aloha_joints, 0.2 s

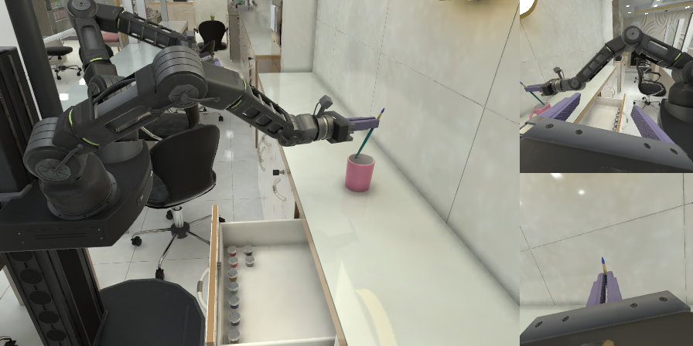R joints -6 54 10 84 -1 -40 153, 822 5 411, 96 26 -4, 26 -97 0, 7. L joints -41 -35 -59 137 30 60 57, 355 146 484, 29 -92 -26, -94 -21 -28, 110. Torso joints 581. Camera 423 -900 779, 8 87 -50, 100 -9 0
[-0.715, -0.618, -1.023, 2.388, 0.524, 1.042, 1.003, 1.00, -0.099, 0.951, 0.182, 1.465, -0.013, -0.704, 2.666, 0.06, 0.581]

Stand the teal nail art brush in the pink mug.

[-0.715, -0.617, -1.023, 2.388, 0.524, 1.042, 1.003, 1.00, -0.080, 1.005, 0.184, 1.444, -0.040, -0.724, 2.669, 0.01, 0.581]
